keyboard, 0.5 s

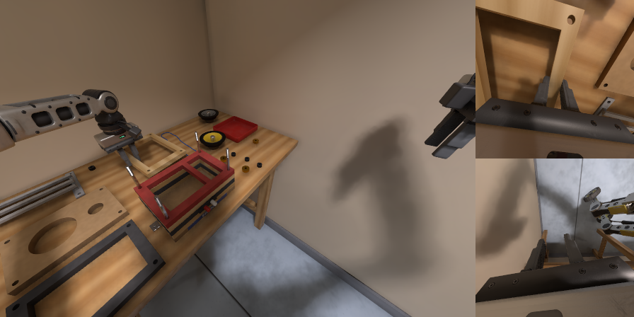R 412 189 265, 0 100 0, -47 0 -88, 37. L -375 369 430, -1 100 -1, -58 -1 -82, 22. Base. Head 0 40. Camera 1303, 0 64 76, 100 0 0

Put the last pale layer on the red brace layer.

L> d68 r97 s49 q23 x22
